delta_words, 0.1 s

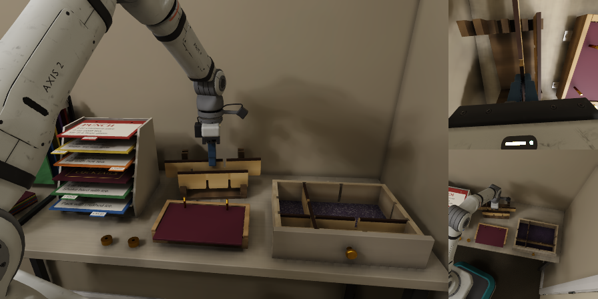R -41 357 753, 0 100 0, 2 0 -100, 5. Camera 459, -1 39 92, 100 2 0

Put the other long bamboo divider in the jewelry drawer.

R up 8 close 5
